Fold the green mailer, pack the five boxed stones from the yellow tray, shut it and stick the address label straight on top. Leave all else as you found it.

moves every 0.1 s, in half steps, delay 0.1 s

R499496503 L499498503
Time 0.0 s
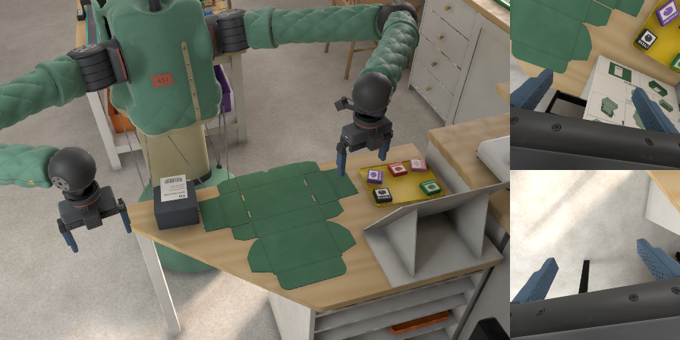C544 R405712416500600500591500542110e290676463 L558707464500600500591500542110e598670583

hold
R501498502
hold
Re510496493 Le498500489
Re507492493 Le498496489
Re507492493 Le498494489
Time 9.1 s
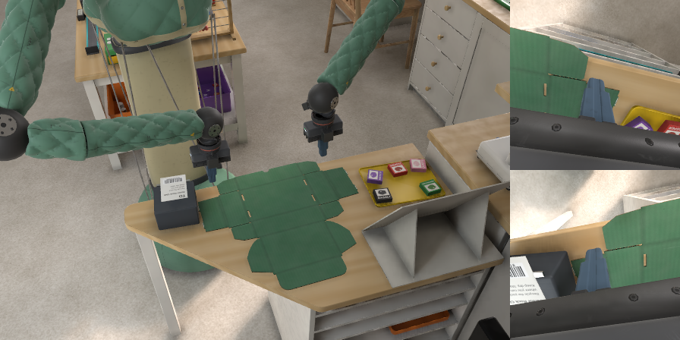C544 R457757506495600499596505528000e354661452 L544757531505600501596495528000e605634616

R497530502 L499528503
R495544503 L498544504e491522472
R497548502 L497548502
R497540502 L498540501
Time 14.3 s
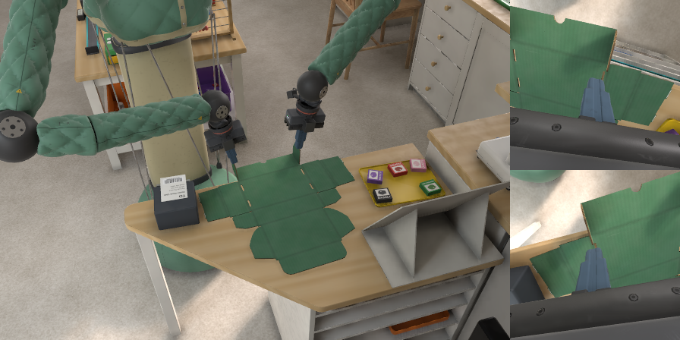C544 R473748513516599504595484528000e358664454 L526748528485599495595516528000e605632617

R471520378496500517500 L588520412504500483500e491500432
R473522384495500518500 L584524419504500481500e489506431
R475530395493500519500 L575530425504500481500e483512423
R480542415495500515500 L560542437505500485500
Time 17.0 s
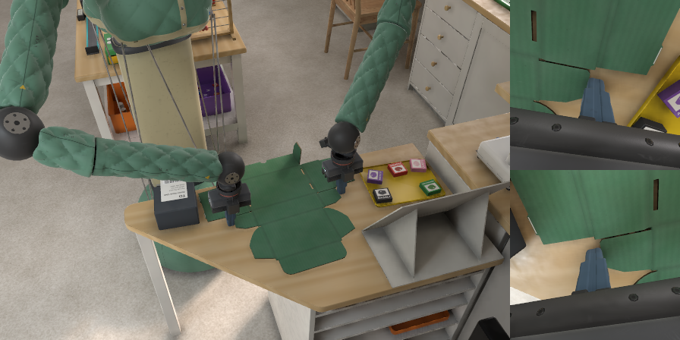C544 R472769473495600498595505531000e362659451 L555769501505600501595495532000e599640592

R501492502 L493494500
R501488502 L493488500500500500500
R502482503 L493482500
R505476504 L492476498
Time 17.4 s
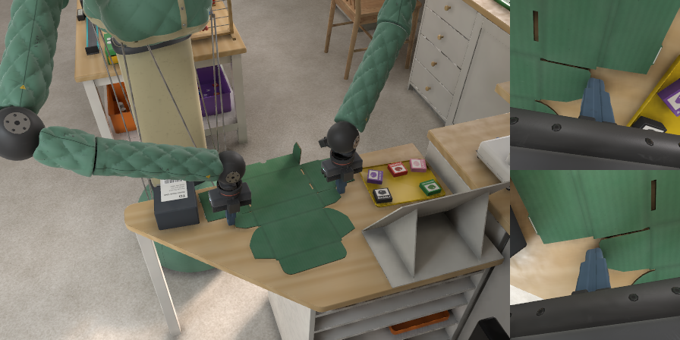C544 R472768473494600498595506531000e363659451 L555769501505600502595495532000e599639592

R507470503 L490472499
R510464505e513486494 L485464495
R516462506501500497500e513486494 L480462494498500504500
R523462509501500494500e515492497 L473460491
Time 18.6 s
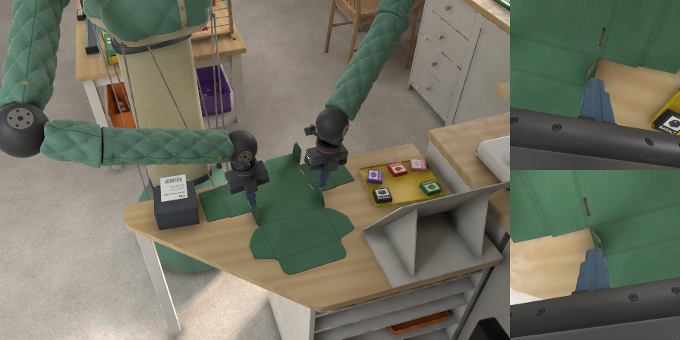C544 R489754479510599503594489532000e367656450 L538755495489599496594511532000e600636592

R536526515507500481500 L459522488495500518500
R526534511507500481500e505534516 L466528491494500516500
R520538509505500482500 L472532494494500516500
R516534506505500485500 L479532497494500516500
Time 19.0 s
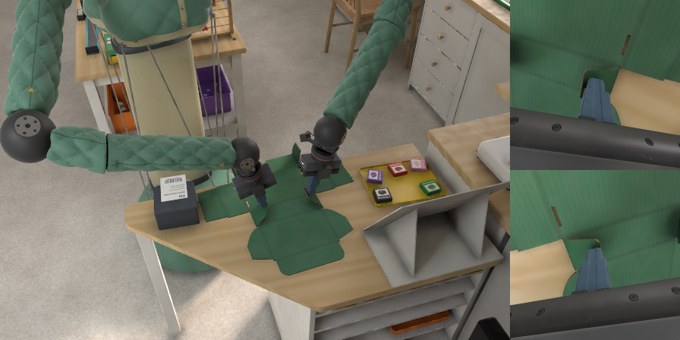C544 R497760481523597508592476531000e368663453 L530760493477597492592524531000e598641590

R509530506504500488500 L484530498494500513500
R504522502502500489500 L492524498497500509500
R499516503502500492500 L496516501497500507500
R496498501501500497500 L501494502500500500500
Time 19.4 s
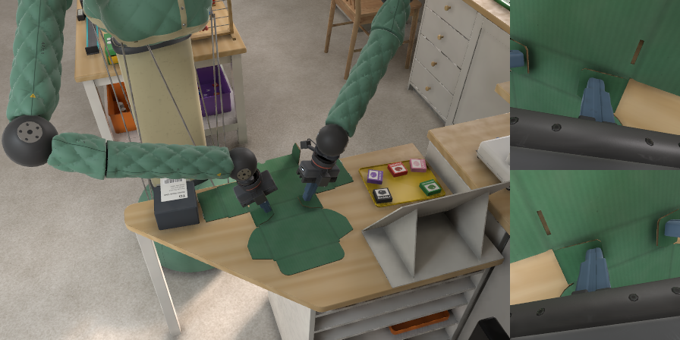C544 R499766482531595510590467530000e366668456 L528767492469594490589533530000e597647591

R492474498498498504500 L505474504501502494500e501488490
R485448495492488510500 L508456505499508491500e505474490
R481428496488474510500 L507446507496520491500
R476422499485456510500e515430469 L507436510490540492500
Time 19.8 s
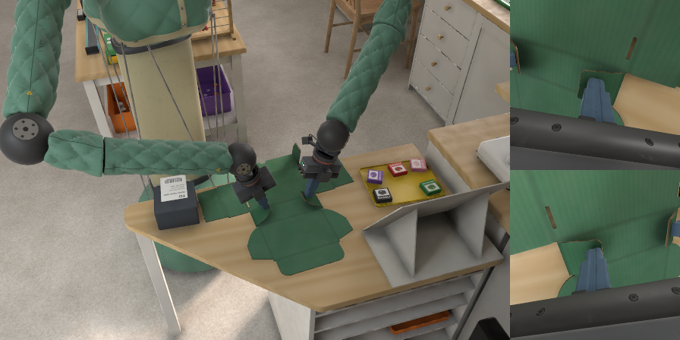C544 R497760481527596509589472536000e365665454 L529761492472595490592530527000e598644592

R473420506484444508500e515424469 L505430511484558494500
R473444520485444507500e518438476 L500440514481564496500
R472470537485446507540 L487456516481562496540
R467486560485442507540 L466480522481564496540
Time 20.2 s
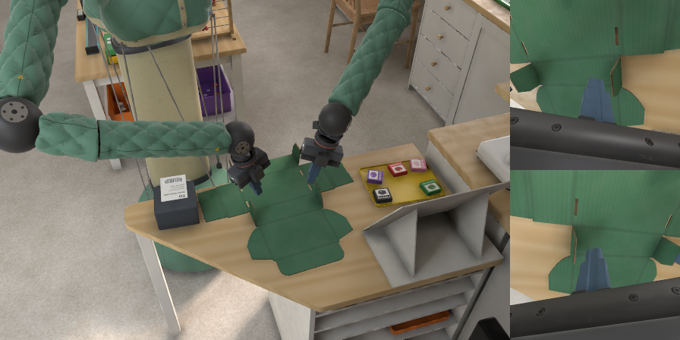C544 R492747484519598506571482568000e367651448 L530749495472595490595527485000e601636596

R462490577485434507540 L448500522481568496540e495504482
R457494585487432509540e541472493 L436512527479568497540e491510475
R457494588488430510540e549470494 L434514526478570495540e491514475
R458494587490432511536e553472497 L434516531478568495524e489516476
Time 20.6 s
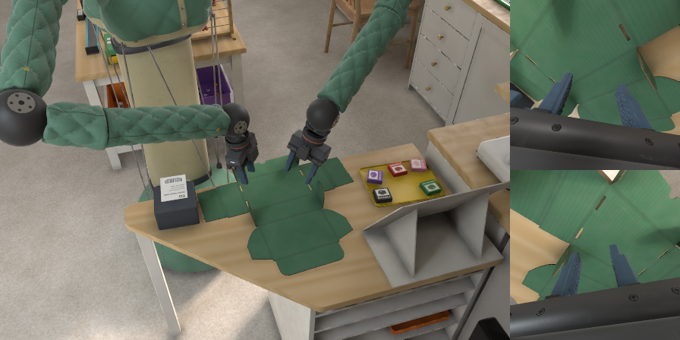C544 R484746499512599503532493594051e372645446 L520749500469595490577518439071e601635595

R458494587492432510500e557474499 L435516528476568496500e487516473
R460494581493434512500 L440518522476564496500e487516468
R464498573495438510500 L449524514481554496500e485520467
R474508552497456507500 L450536504487532499500e480530463
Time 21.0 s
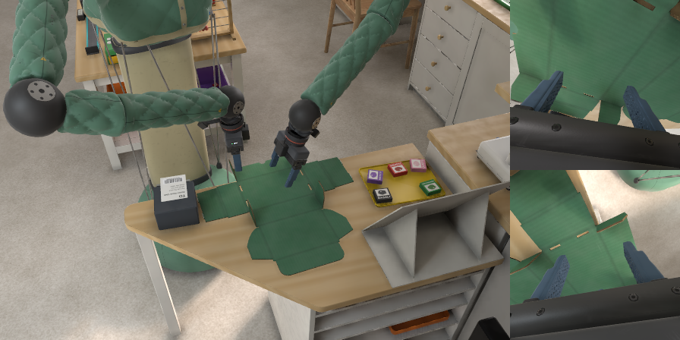C544 R476745516503600501485500599076e383639446 L508754505467594489541504409085e599638591

R481522534499474506500 L447550499493512504500e474544460
R489528517499490503500 L456546495
R494528506 L474530493499500503500
R497516502 L486514497
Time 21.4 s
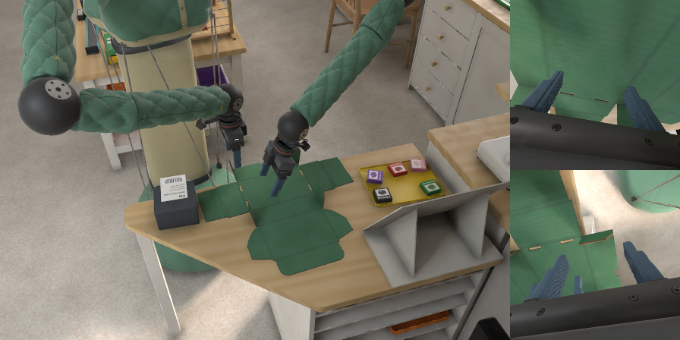C544 R474750522500600500468500595076e389639447 L499763504465593489532500405085e595645585

hold
hold
hold
R498508501 L496502501
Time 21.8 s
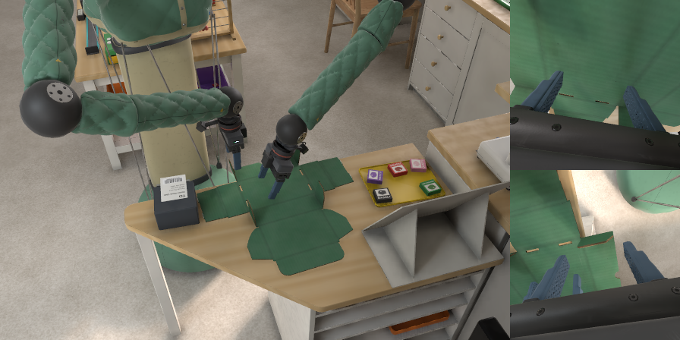C544 R473752522500600500468500595076e389641447 L498764504464593489531500405085e595646584

R496520501 L494510499
R493534500 L493516500
R490542499 L491516501
R490538499 L491514501
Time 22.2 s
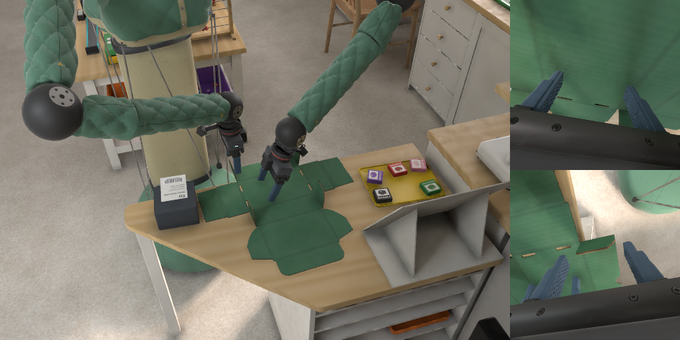C544 R473757522500600500468500595076e389644448 L497767503464593489531501405085e594648583

R493524500 L493512500
R498510497
R502502492 L496510501
R504494488
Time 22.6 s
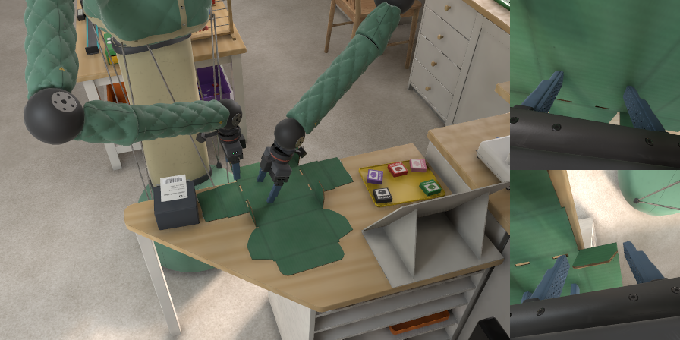C544 R472762522500600500468500595076e388648449 L497768503464593488532500405084e593649583

R501488487e502486496
R502480484e501480494
R504474481e497476492
R507472474e495476492
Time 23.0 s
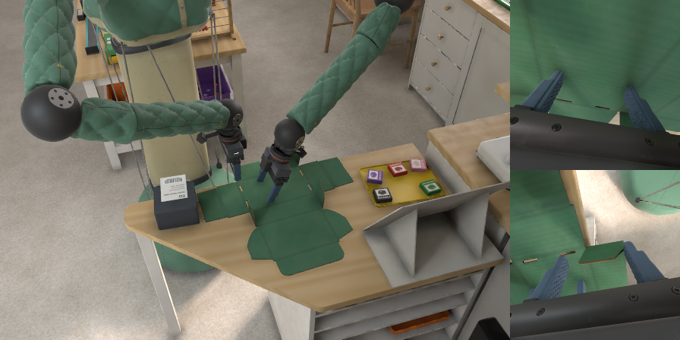C544 R473759519500600500468500595077e388645448 L497768503464593488532500405084e593649583

R509474466e495476492
R512480459e495478492
R512484456e496480493
R513488454e497482495
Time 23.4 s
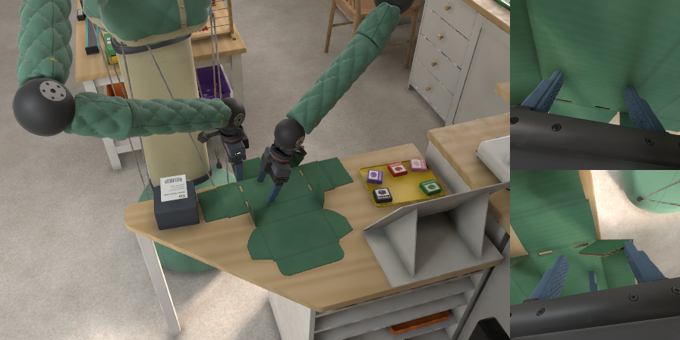C544 R475755513500600501468499595077e387640447 L497768503464593488532500405084e593649582

R512494456e498488497
R512502459e499494498
R510508465
R506510470
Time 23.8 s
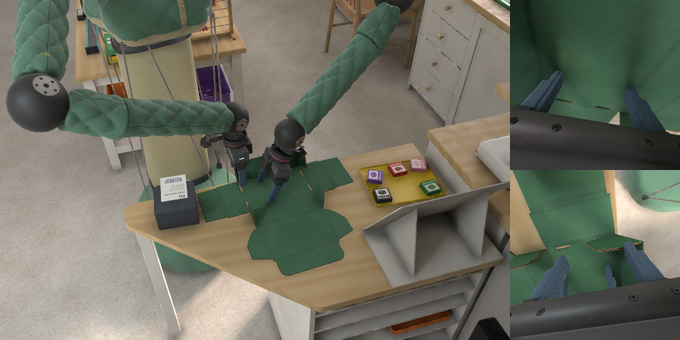C544 R477753506500600502468498595077e385636446 L497768503464593488532500405084e593649582

R504512476
R503514479
R502514482
R502512482
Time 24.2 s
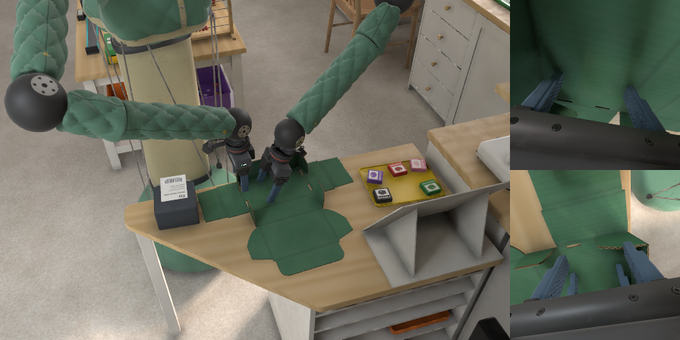C544 R479754501500600501468499595076e385636445 L497768503464593488532500405084e593649583

R502510484
R501508490
hold
hold
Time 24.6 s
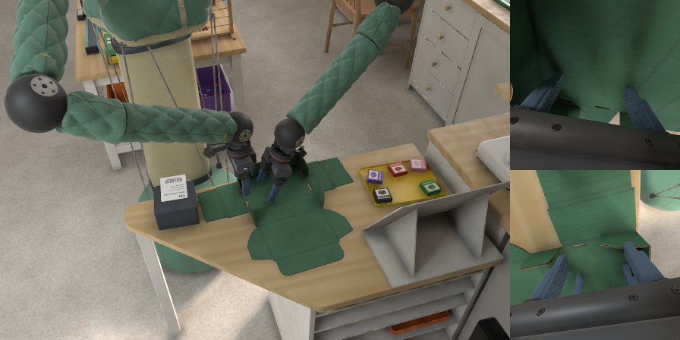C544 R480755498500600501468499595076e384636445 L497768503464593488532500405084e593649583

L494488499
L494462499
L494430499e513464501
L498410504e518452505
L495412510
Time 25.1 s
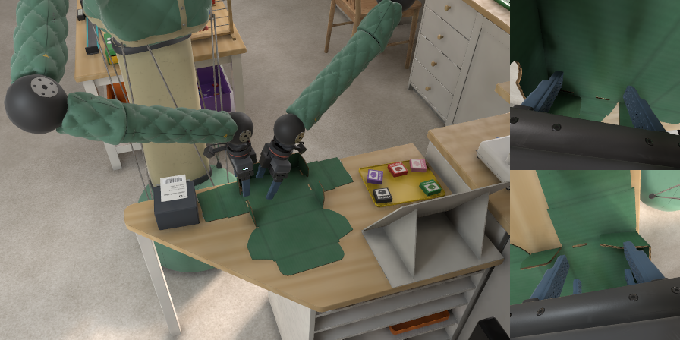C544 R480755498500600501468498595077e384636445 L496761503464593488532500405085e595646583

L491428520
L483458537
L479486552
L482522550
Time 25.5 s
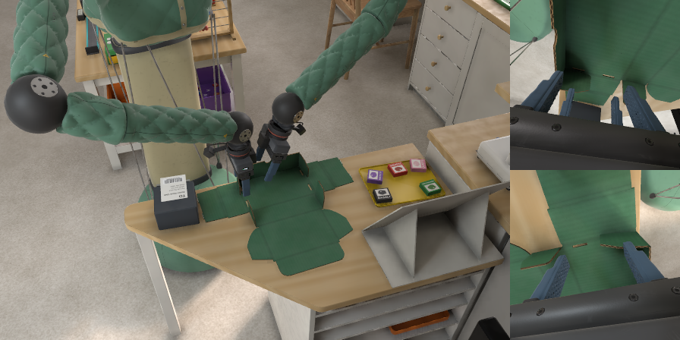C544 R480755498500600501468499595076e384636445 L495747507464593488532500405085e598639588

L489548531e493526500
L493568514501500502500e485532484
L497574502503500501500
L499564496506500501500
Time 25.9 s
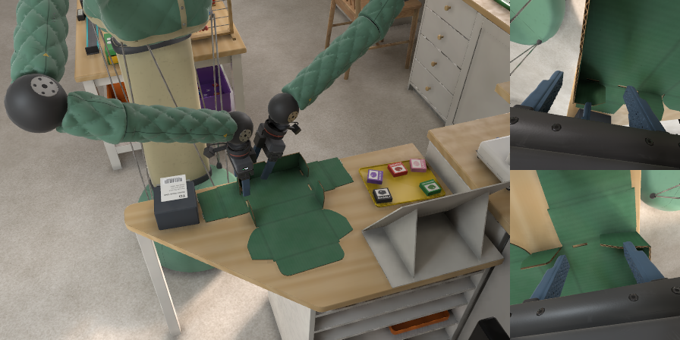C544 R480755498500600501468499595076e384636445 L493755514464593489532501405085e597643590

L501544490
L501526490503500501500
L501516494503500501500
L499512496503500501500
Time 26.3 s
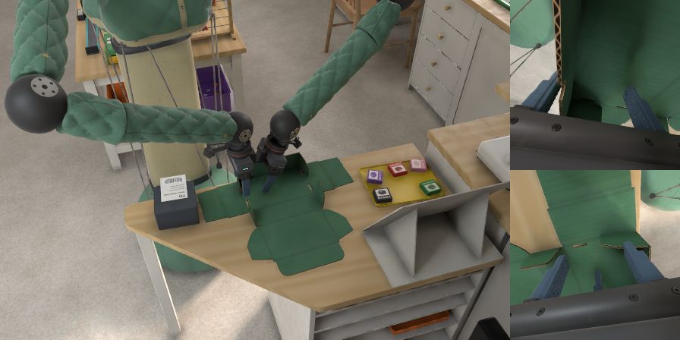C544 R480755498500600501468499595076e385636445 L493766512463593492532504405085e594648586

R497502499 L499512498
R497492499 L498510501
R498480497 L498510501
R502466482e501476494
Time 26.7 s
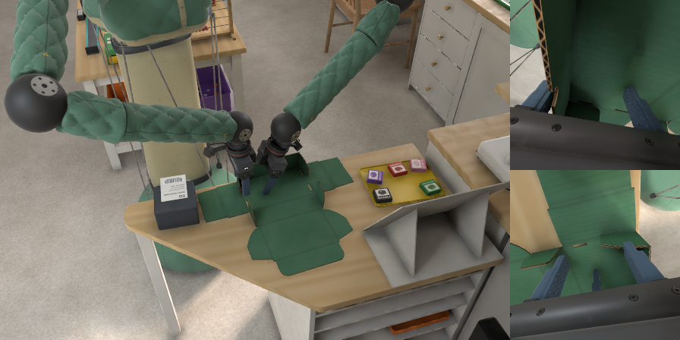C544 R480754498500600501468499595076e384636445 L493768512463592492532504405084e594649586

R509458463e497468492
R519470438e498472494
R525486417
R524504420
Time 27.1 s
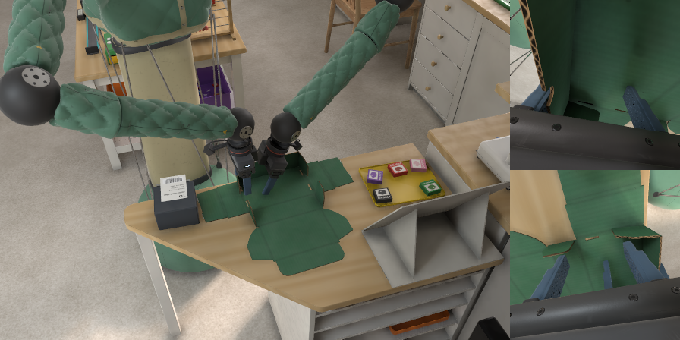C544 R482748490500600500468500595076e383630444 L493768512463592491532504405084e594649586

R518520443
R509528470
R502526492
R497516499
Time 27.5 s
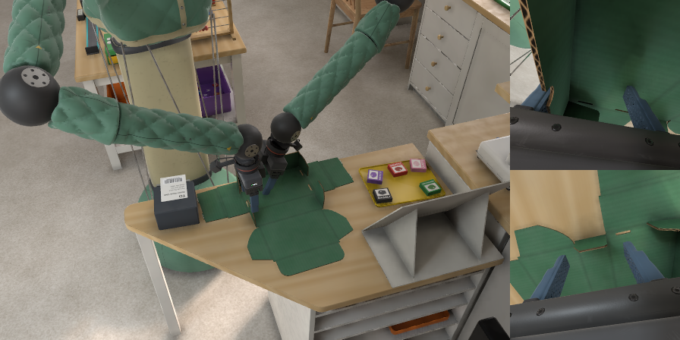C544 R487751478500600500468500595076e384631444 L493768512463592491532504405084e594649586

hold
hold
hold
R498514501e512510504
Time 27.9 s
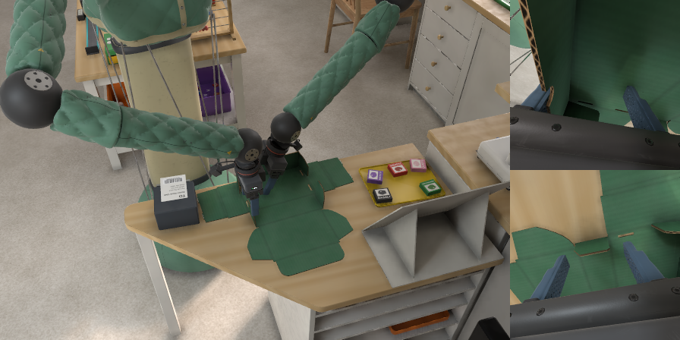C544 R487754477500600500468500595076e384633445 L493768512463592491532503405084e594649586

R497530499
R497538499
R497534499
R496520505
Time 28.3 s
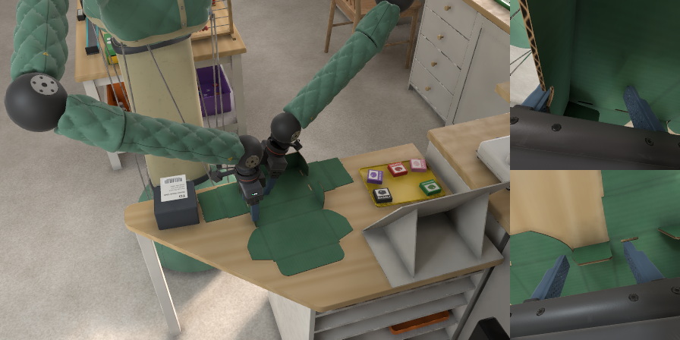C544 R486760477500600500468500595076e385636445 L493768512463592491532503405084e594649586

R495506510
R494494513
R494488513
R493482519
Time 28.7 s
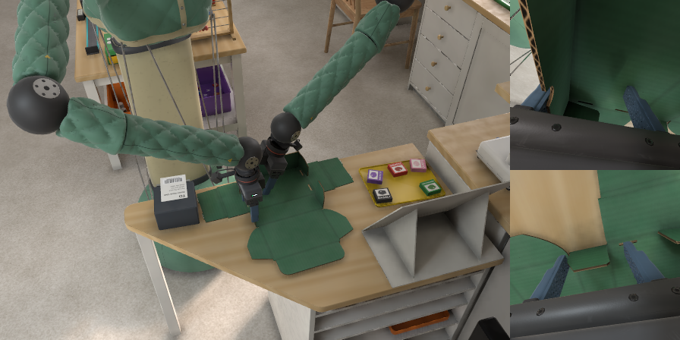C544 R486761479500600500468500595077e385638446 L493768512463592491532503405084e594649586

R490476525
R487472532e501488497
R486474538503500501500e503488498
R483478544509500503500
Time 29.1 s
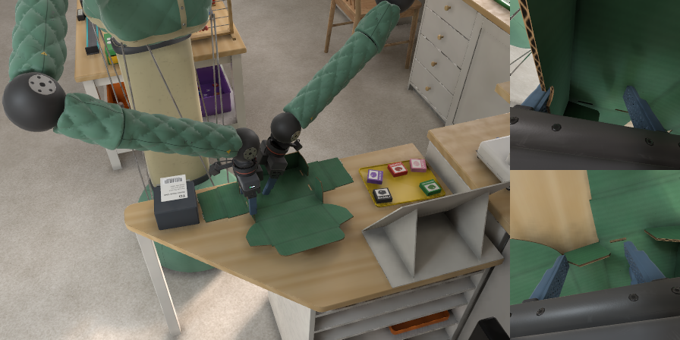C544 R485756482501600499469502595077e384635445 L493768512463592491532503405084e594649586

R482484545515500505500
R482488545516500506500
R482494545516500506500
R484500541512500504500
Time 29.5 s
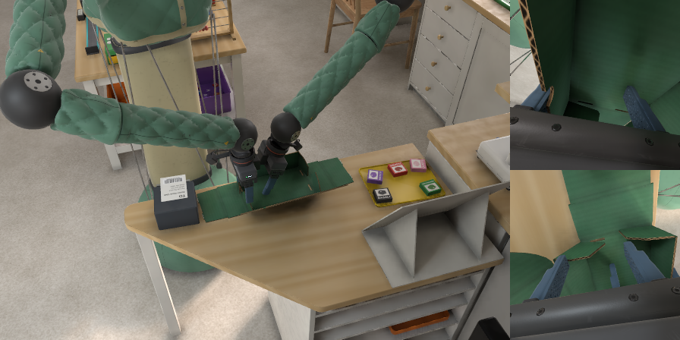C544 R482752490498600505469495595077e383633445 L493768512463592491532503405085e594649586

R483506537
R486512530500500500500
R489516526494500499497
R491518523489500498500e518510505
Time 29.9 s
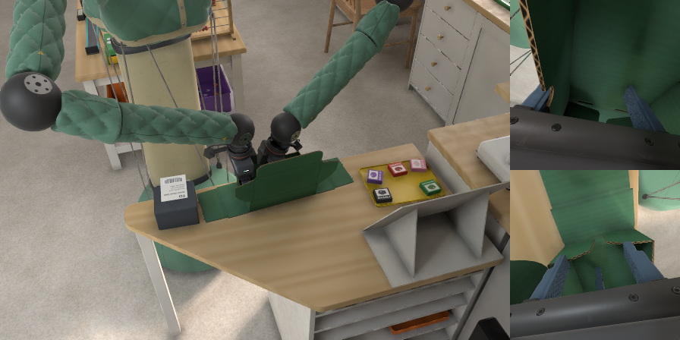C544 R480753497498600506469494595076e383635445 L493768512463592491532503405085e594649586

R492520517491500497489e518510505
R494520513494498499500
R495518515
R497522514
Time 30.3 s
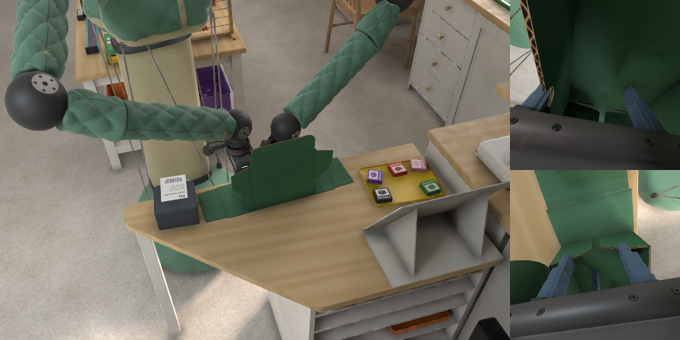C544 R480754499500600499468501595064e385635445 L493768512463592491532503405084e594649586

R499524513 L497506502
R499524513 L496494505503500501500
L498476508500500500500
L508442512496500498500e517466515
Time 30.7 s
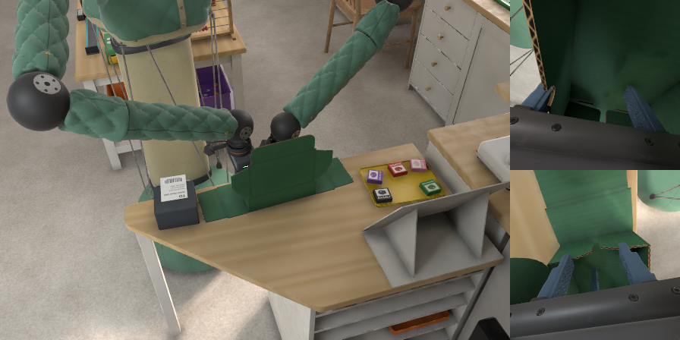C544 R480754499499600500468500595063e386635445 L493767512463592491532503405085e594649586

L523410514493500497500
L541404519
L556416521502496499500
L566444521513476494500
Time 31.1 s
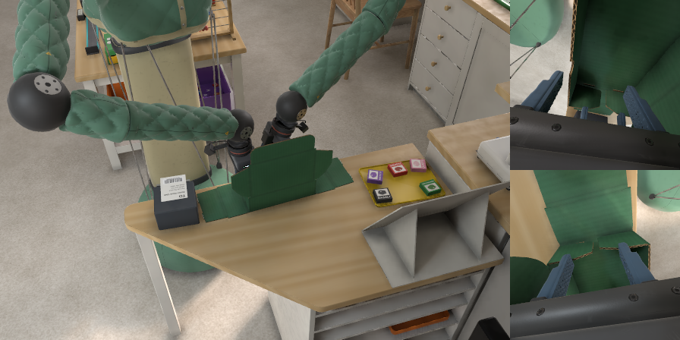C544 R480754499499600500468499595064e387635445 L500751515464593488532500405085e600640595

L575472520522452490460e515472541
L585490524526438488460e512478540
L595494524525434486460e511482546
L601494527523432485460e510482548
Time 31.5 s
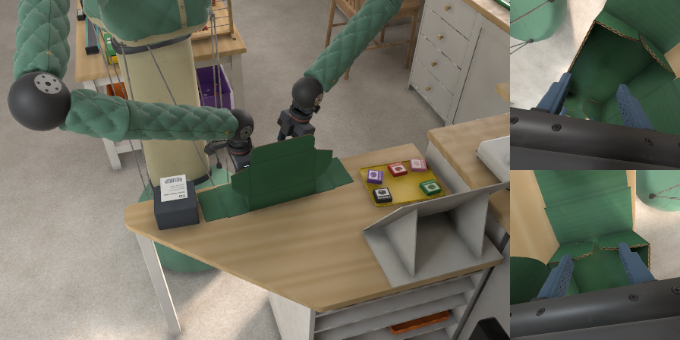C544 R480754500499600500468499595064e386635446 L517745520474596491563510423053e604632606

L600494526521432484460e508486545
L597496525518432484464e506486539
L589500523515434483500e504494531
L586510518512434482500e503498522
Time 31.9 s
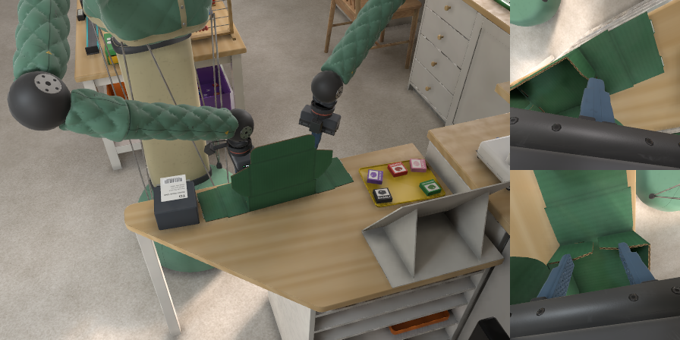C544 R480754500499600500468500595064e386635446 L538745525488599496592510463000e606629617

L589522516510434482500e500504514
L590536510507434481500e498512504
L587548505507436481500e496520491
L564554504505448485500e494526480
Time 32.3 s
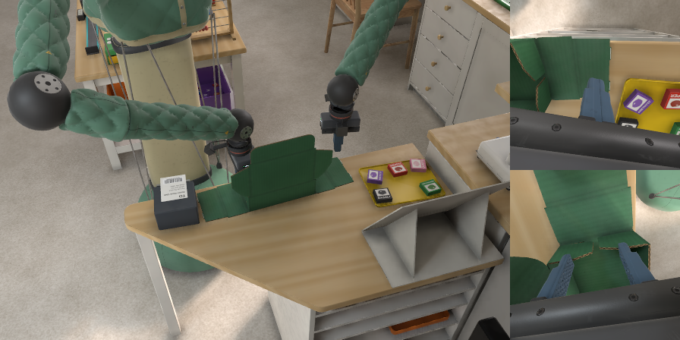C544 R480754500500600500468500595064e386635446 L557751527502600500599498510000e606629622

L542552502502466489500
L517544501500484493500
L506536501
L498520501
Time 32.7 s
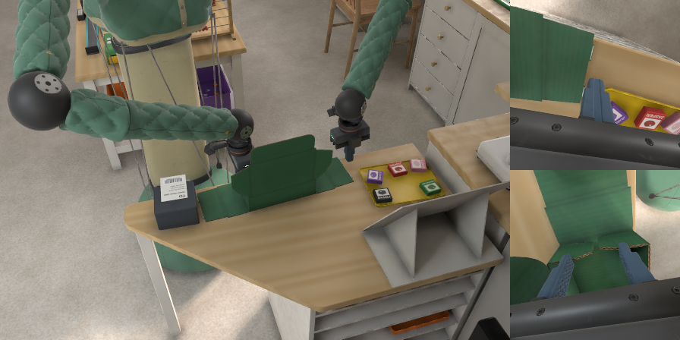C544 R480754500500600500468500595064e386635446 L565761528508600503595492531000e605633620

hold
hold
hold
R496524505499502498497 L500512500
R496526505499502498496 L501526502
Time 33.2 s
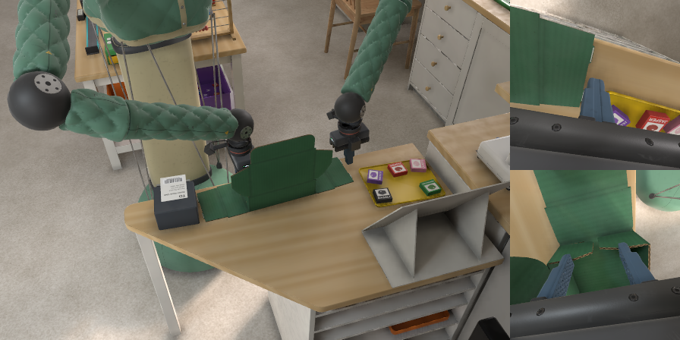C544 R480754500500600500468500595064e386635446 L565763528508600503595491531000e605635619

R498526504 L501530502
R499524503 L500522500
L496512498
L492504498
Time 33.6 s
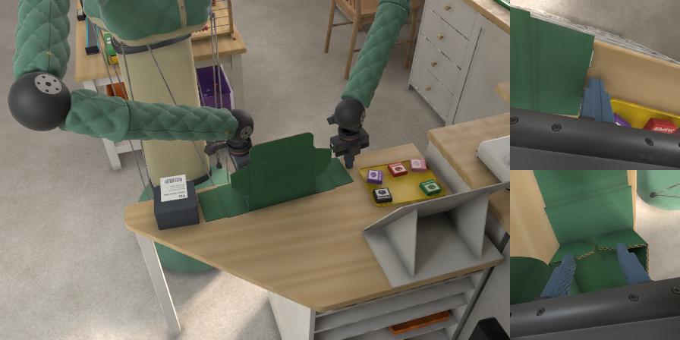C544 R481755500500600500469500595058e386636446 L565769528508600503595491531000e604638617

L489498498
L487498499
L490494499
L492490498
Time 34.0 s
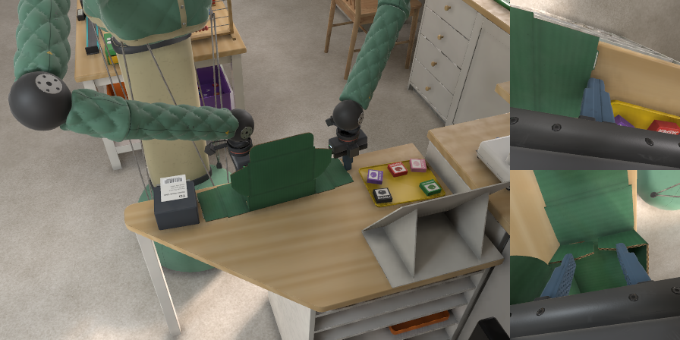C544 R481755500500600500469500595058e387636446 L564769527508600503595491531000e604638616

L492482498499502503500e502492492
L490478499497502507500
L487472499495500515500
L486466497492500524500
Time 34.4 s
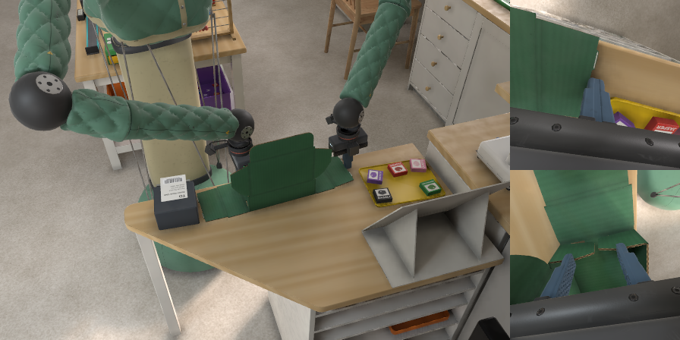C544 R481755500500600499469501595058e387636446 L564767527507600502595492530000e604636617

L483458496489500531500
L478452495489500534500
L473448491489500531500
L465450490490500528500
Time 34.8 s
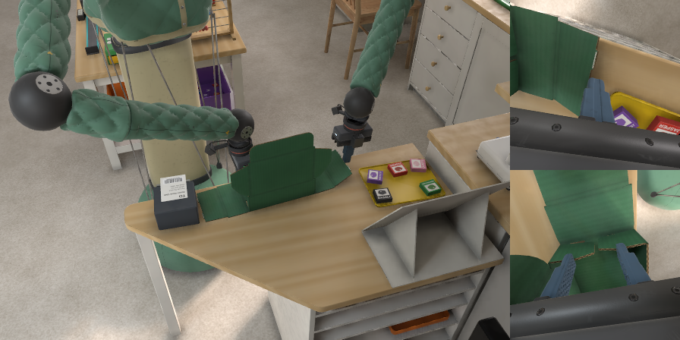C544 R481755500500600499469501595058e386636446 L561759526488599496594513531000e605632625

L446456483493500522500e502494499
L440468482496500512500e500502481
L492492498501500494500e499502484
R494522502500502500500 L558516520508500476500e500498493
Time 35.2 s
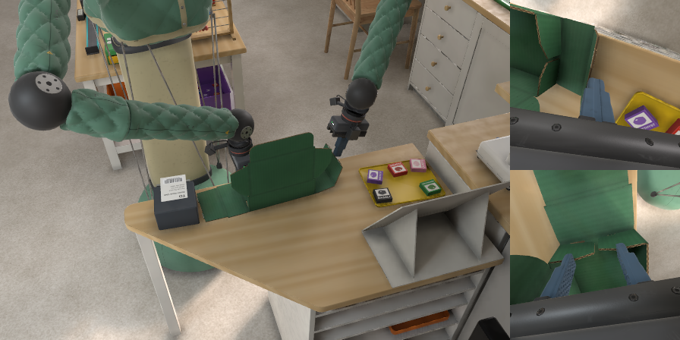C544 R481755500500600499469501595058e386636446 L553751524474596491592527529000e606630627

L574544526511500466500e499508479
L555564519512500464500e495524456
L525570510509500470500e491536446
L507562503506500480500e490536447
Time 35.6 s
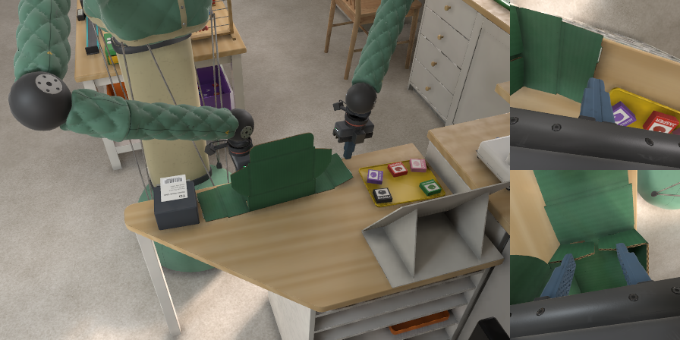C544 R481755500500600499469501595058e386636446 L563759527493600498595507531000e606632624

L489538498499500498500
L477510494494500516500
L471484492491500530500
L466468491490500535500
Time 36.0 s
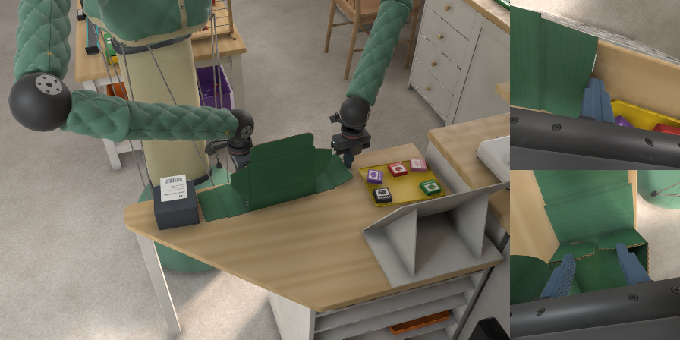C544 R481755500501600499469501595058e387636446 L563768527496600498595504531000e605636620

L456456488486500538500
L451448487488500536522
L452450486490500528500
L461452487493500519540
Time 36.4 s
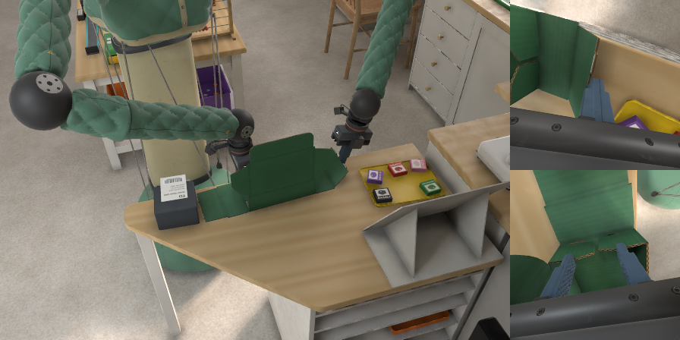C544 R481755500500600499469501595058e386636446 L556760525471595491591530529000e605634627

L459464488496500512540e501496494
L454474487498500508540e500502481
R494524502 L450486485499500503526e499508472
L450492485501500497500e498510463
